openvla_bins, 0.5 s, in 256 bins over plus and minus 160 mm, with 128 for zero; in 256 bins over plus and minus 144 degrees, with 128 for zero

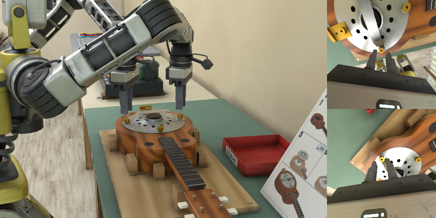R 53 -16 1208, 0 95 31, -28 30 -91, 26. L -110 -2 1168, 0 95 31, -27 30 -91, 25. Base. Camera 485, 0 -95 -31

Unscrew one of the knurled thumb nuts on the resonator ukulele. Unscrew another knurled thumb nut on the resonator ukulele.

127 148 133 128 128 128 59 128 147 134 128 128 128 59 128 128 128
